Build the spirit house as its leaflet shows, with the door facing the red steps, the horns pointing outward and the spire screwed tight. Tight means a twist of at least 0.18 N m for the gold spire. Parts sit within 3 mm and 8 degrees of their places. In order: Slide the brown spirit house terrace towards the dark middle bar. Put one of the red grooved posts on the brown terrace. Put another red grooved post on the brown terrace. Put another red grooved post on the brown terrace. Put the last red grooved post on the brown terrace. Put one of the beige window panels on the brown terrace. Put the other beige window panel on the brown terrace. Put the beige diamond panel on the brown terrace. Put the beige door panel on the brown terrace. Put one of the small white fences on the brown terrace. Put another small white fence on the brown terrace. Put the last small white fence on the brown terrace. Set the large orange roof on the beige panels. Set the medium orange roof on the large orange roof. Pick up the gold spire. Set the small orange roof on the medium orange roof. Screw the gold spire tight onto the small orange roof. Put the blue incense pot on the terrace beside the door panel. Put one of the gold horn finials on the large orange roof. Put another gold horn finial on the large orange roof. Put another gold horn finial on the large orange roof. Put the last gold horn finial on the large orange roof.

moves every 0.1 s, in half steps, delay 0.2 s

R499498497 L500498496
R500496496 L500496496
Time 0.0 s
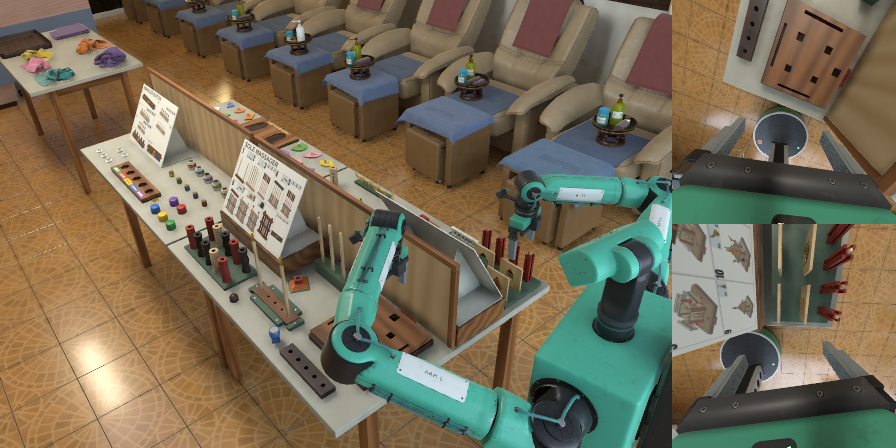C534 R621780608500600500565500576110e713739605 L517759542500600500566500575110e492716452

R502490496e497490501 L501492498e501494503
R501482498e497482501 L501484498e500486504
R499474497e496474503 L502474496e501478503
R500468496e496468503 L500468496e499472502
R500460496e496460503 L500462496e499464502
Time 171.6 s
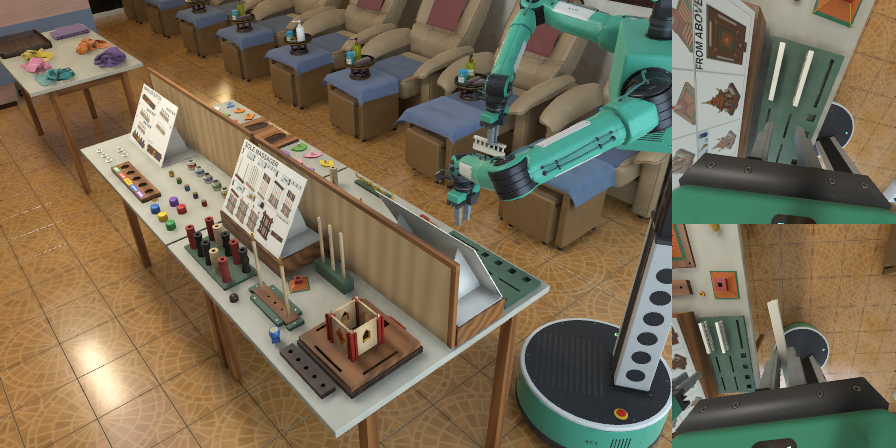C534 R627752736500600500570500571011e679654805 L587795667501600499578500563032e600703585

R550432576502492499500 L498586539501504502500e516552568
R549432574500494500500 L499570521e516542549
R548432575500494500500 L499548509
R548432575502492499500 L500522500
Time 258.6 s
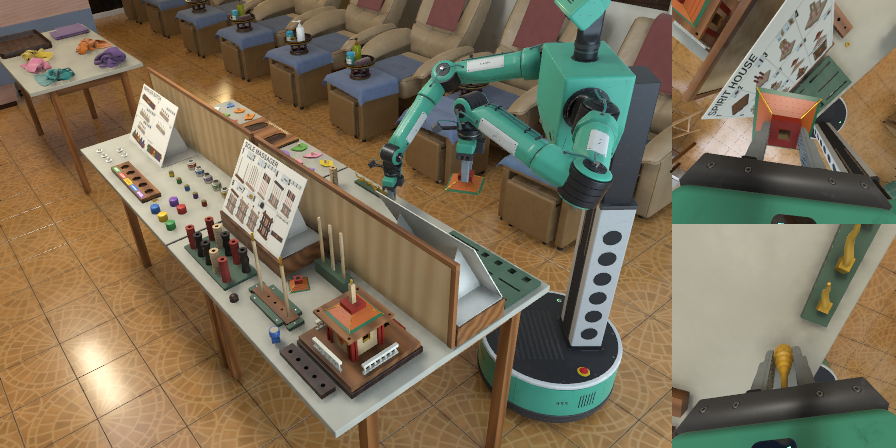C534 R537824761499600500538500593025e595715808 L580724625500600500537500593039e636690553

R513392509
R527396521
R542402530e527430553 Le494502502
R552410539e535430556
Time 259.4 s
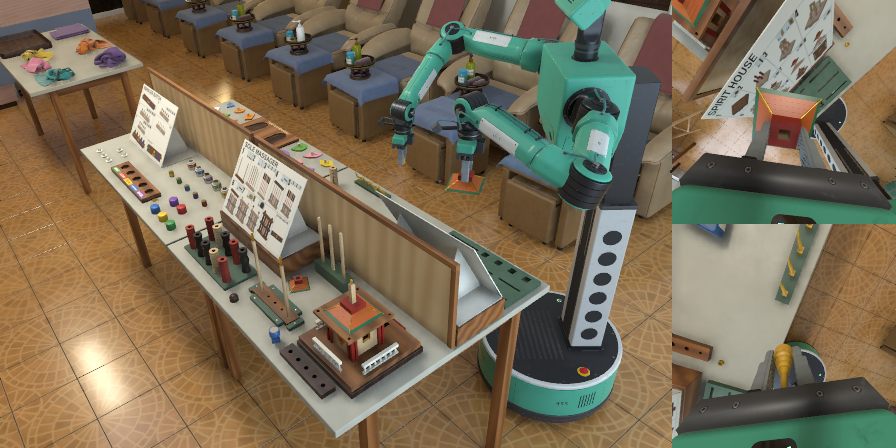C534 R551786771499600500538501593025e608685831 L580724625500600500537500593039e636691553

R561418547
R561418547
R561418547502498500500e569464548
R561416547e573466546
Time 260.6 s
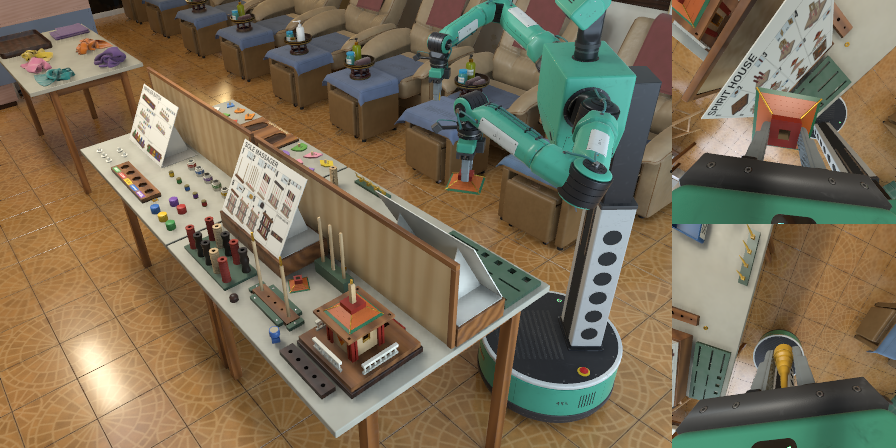C534 R589731801499600500537501593025e657672862 L580724625500600500537500593039e635691553

R531458522e533500508
R517478511
hold
R502498500
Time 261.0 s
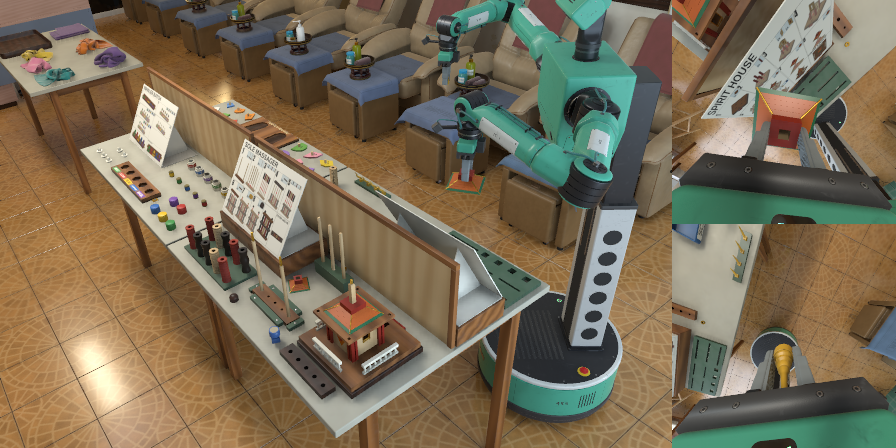C534 R594724805499600500537501593025e666673865 L580724625500600500537500593039e635691553

hold
hold
B496504498
B489511494
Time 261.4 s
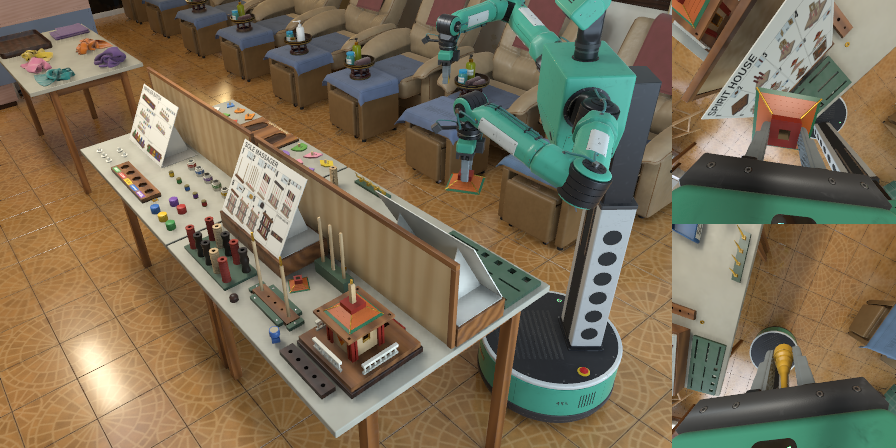C534 R594724805500600500537500593025e666673865 L580724625500600500537500593039e635691553

B481520490
B474527486
B468534483
B462540480
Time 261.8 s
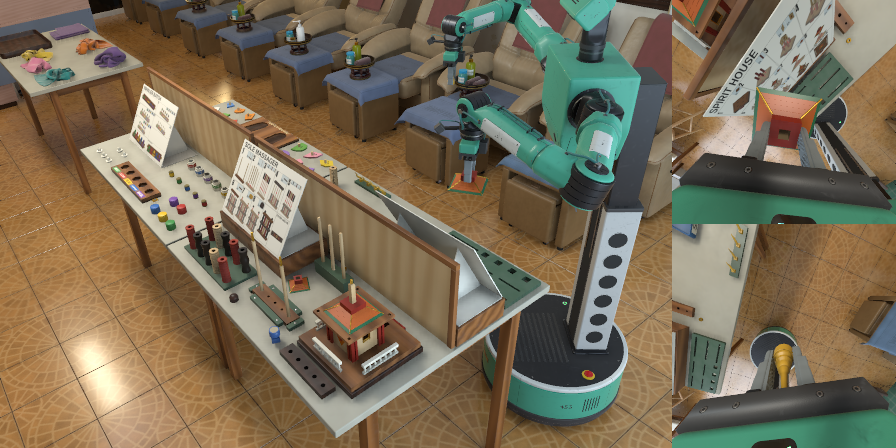C534 R603724801500600499540500592025e677673858 L584724621500600499540501592039e638691547

B458545478
B455547476
B454549476
B454549476
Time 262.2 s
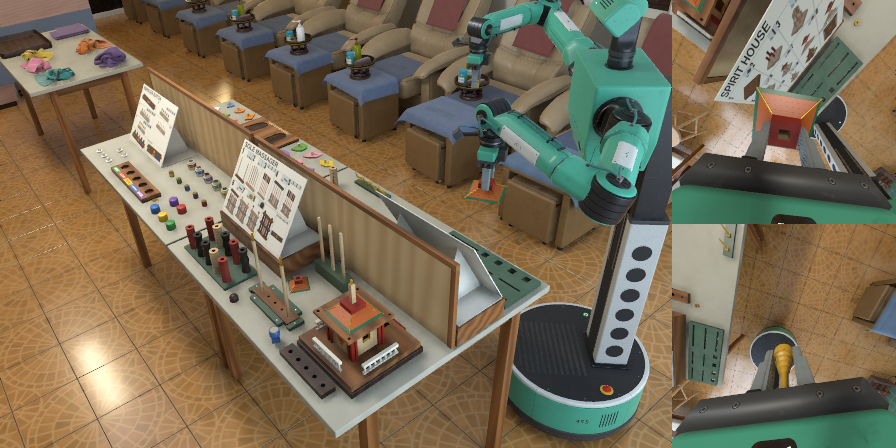C534 R625724786500600500545500589025e702673839 L595724608500600500545500589039e643691531

B455548476
B458545477
B462541479
B467535482
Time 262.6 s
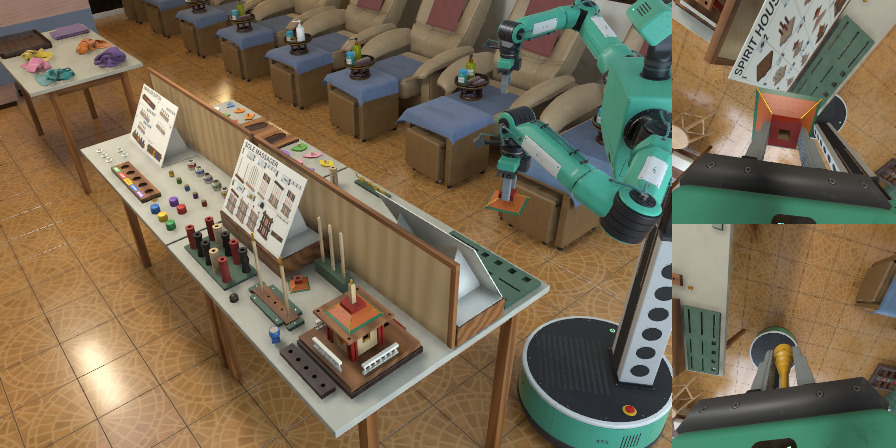C534 R651724766500600500552500585025e729673816 L606724592500600500552500585039e648691514

B473528486
B480521489
B487513493
hold
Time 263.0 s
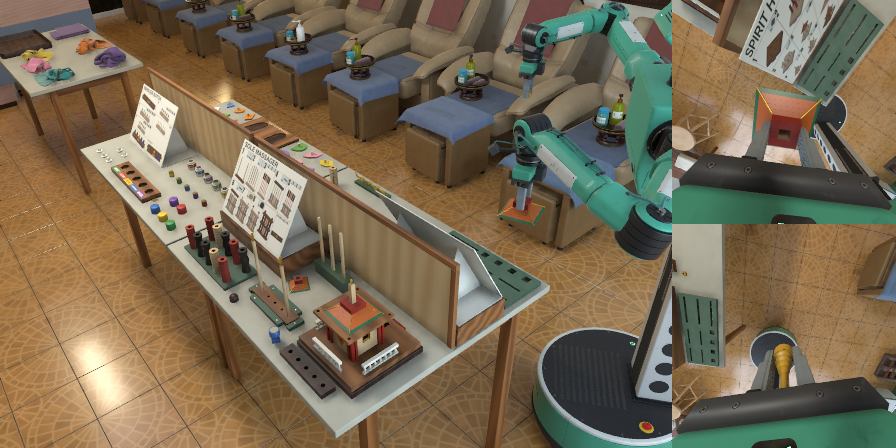C534 R662724757500600500555500583025e744673801 L611724584500600500555500583039e650691503

hold
hold
hold
hold
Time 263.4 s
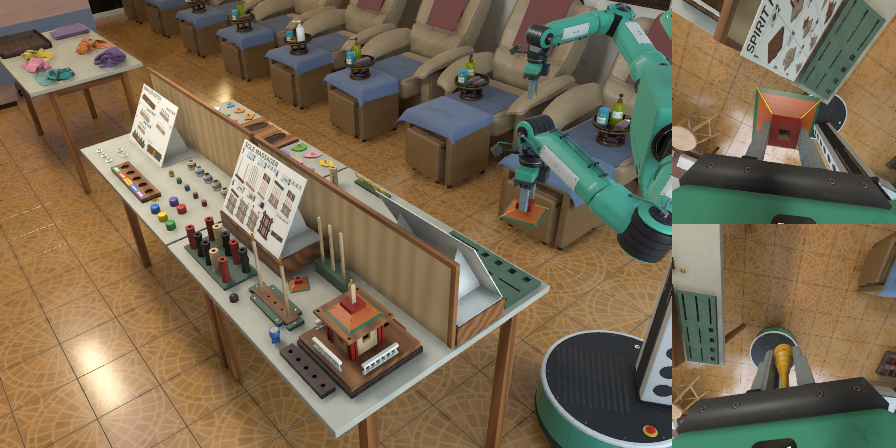C534 R663724757500600500556500583025e746673799 L611724584500600500556500583039e650691502

hold
hold
hold
hold
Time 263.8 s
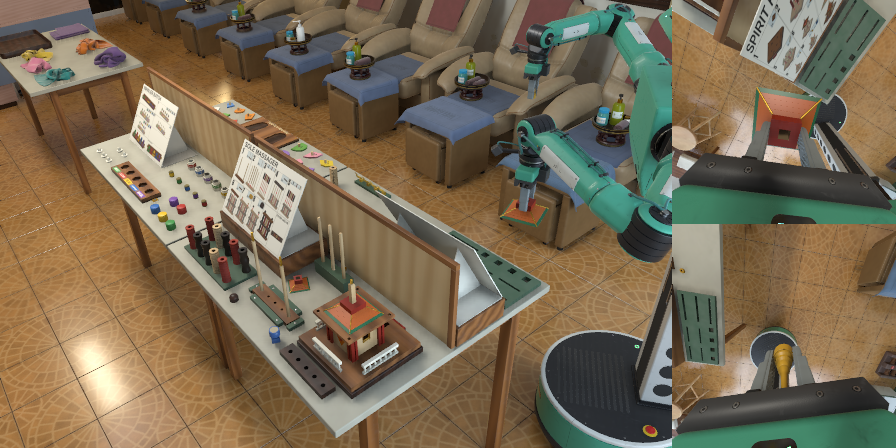C534 R663724756500600500556500583025e746673799 L612724583500600500556500583039e651691501

hold
hold
B500501500
B500504498
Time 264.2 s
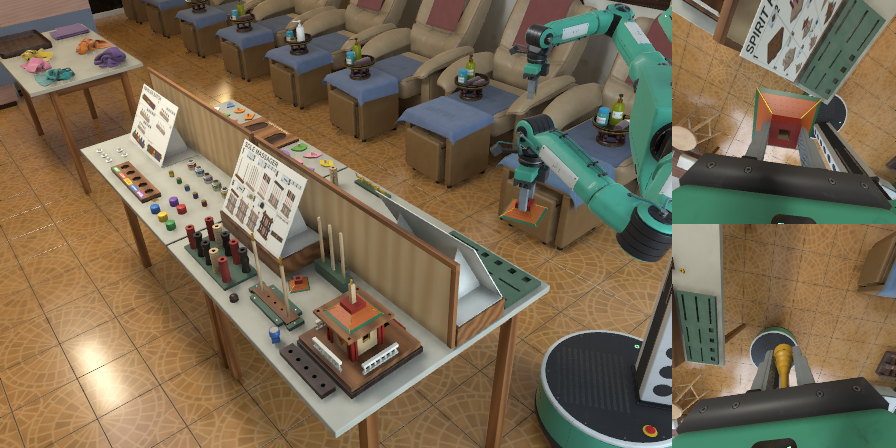C534 R663724756500600500556500583025e746673799 L611724584500600500556500583039e651691501

B500508496
B500513495
B500517494
B499521492
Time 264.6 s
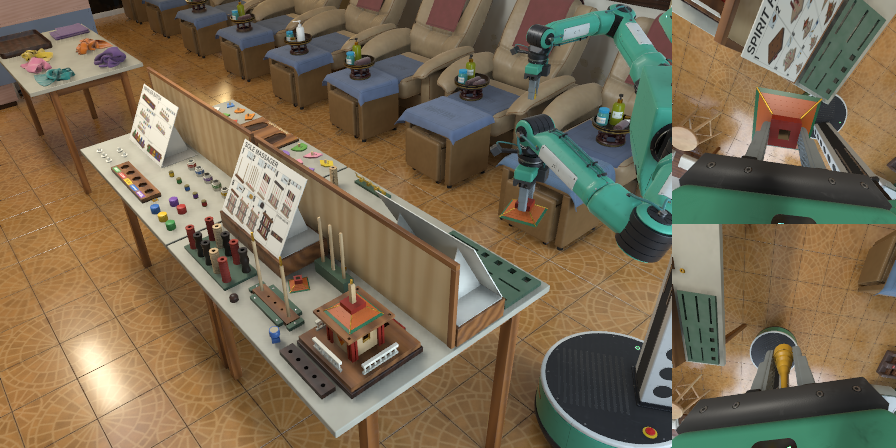C534 R663724754500600500557500582025e747673796 L610724582500600500557501582039e648691499

B499525490
B500530488
B500534486
B500537485
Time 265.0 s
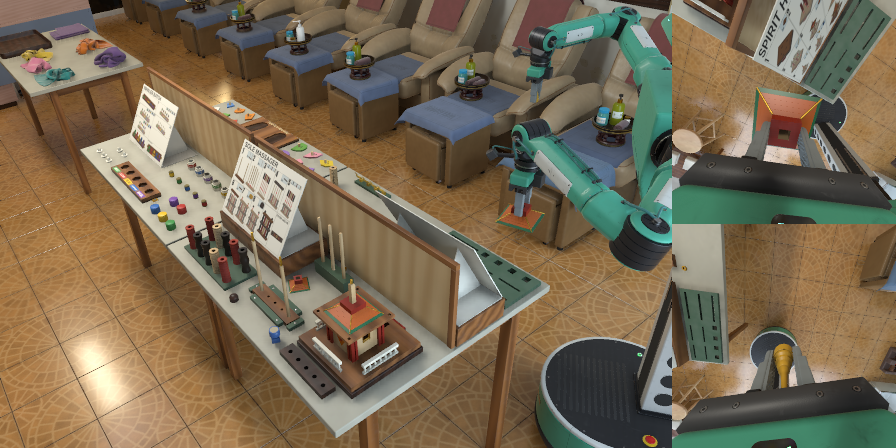C534 R664724745500600500559500580025e748673786 L605724575500600500559501581039e642691492

B500540483
B500544482
B500548481
B500552479
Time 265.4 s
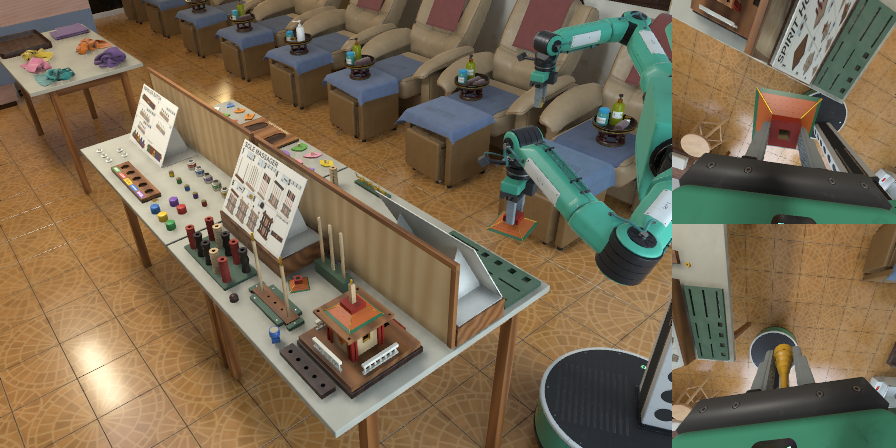C534 R664724732500600500563500577025e751673769 L597724565500600500563500577039e630691481

B500555478
B500557477
B500560476
B500563474
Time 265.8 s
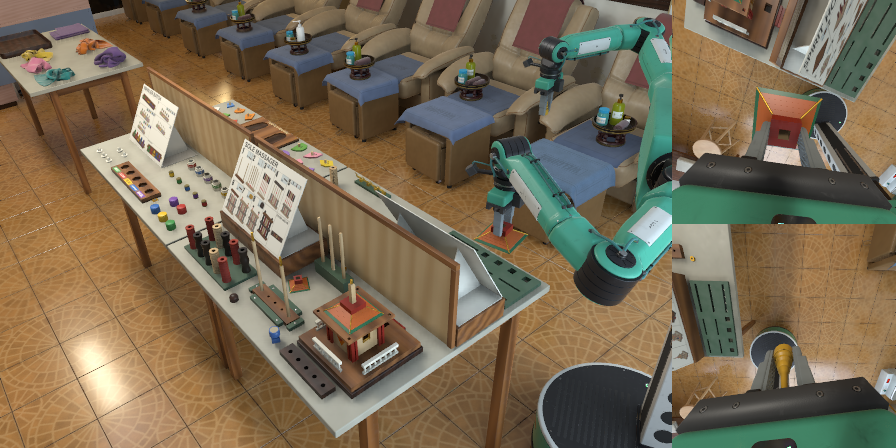C534 R664724717500600500568500574025e752673747 L587724554500600500568500574039e613691467

B501565473
B501567473
B501569472
B500571471
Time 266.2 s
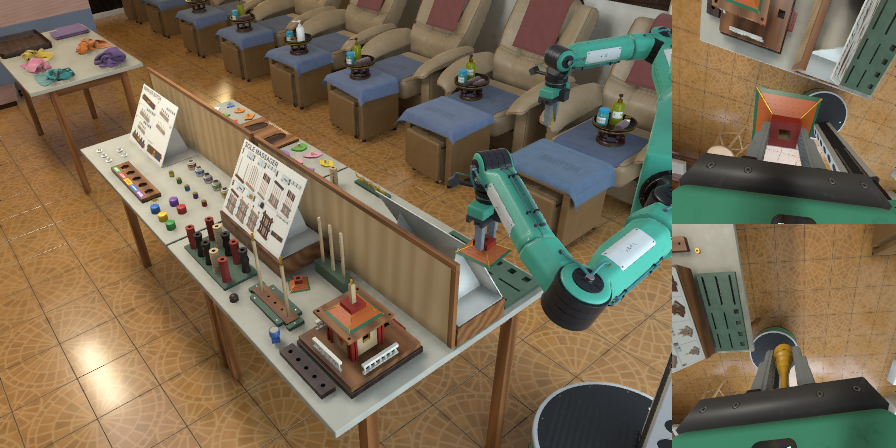C534 R662724697500600500573500568025e752673720 L572724540500600500573500568039e591691451

B500573470
B501575470
B501575470
B501576469
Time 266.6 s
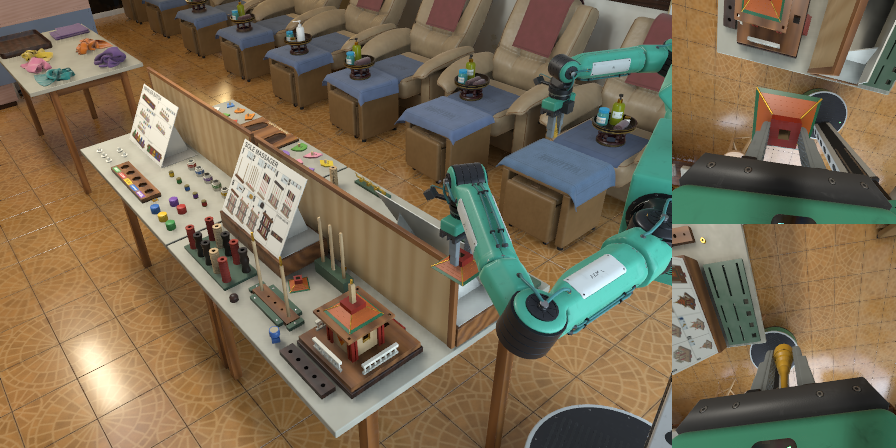C534 R658724674500600500579500561025e750673689 L555724526500600500579500561039e566691436

B501577469
B501578469
B500578469
B501577468
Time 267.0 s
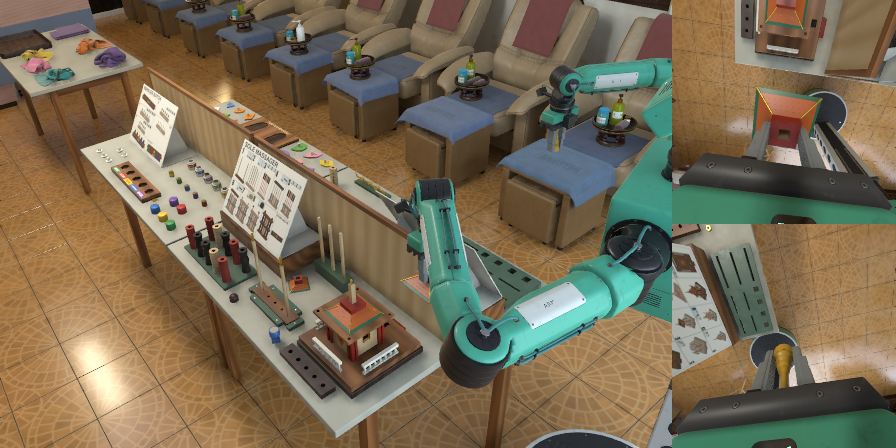C534 R650724648500600500585500553025e744673657 L532724512500600500585500553039e538691422

B501577469
B501577469
B501576469
B501574469
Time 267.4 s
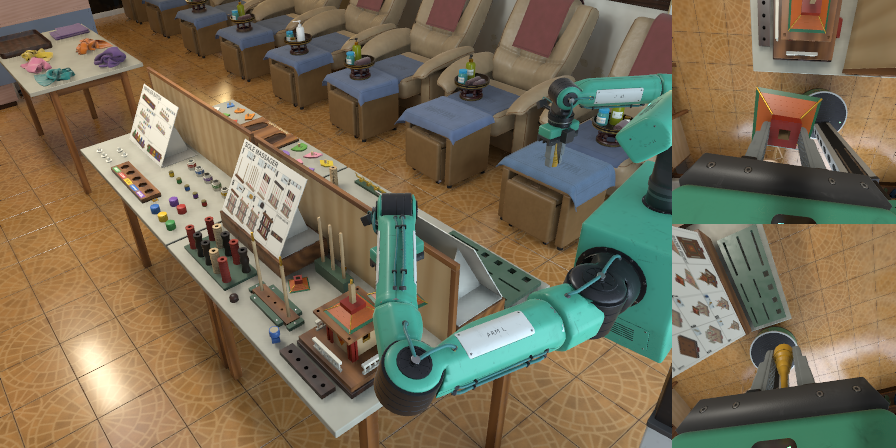C534 R642724628500600500589500546025e735673626 L513724502500600500589500546039e508691411

B500574470
B500572471
B501570472
B501569472
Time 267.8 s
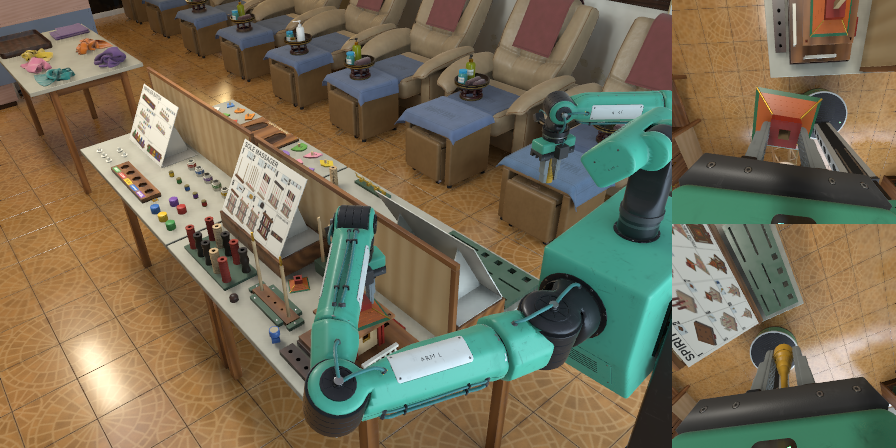C534 R632724607500600500593500538025e725673597 L492724493500600500593500538039e479691403

B500567473
B500564474
B500561475
B500559476
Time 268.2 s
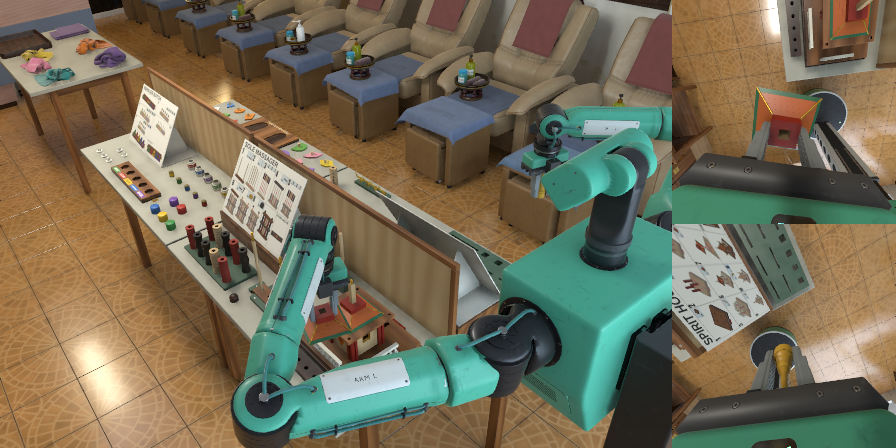C534 R621724589500600500595500530025e713673571 L472724487500600500595500530039e452691398

B500557477
B501553478
B501549480
B500546481
